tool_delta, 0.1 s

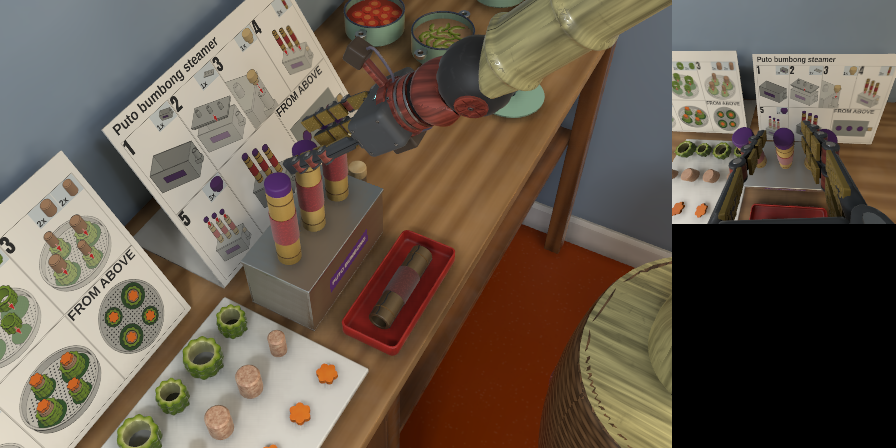R -74 701 721, -68 65 34, 45 -1 90, 56. Camera 964, -5 77 64, 100 6 0

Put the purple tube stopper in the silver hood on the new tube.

R501500497
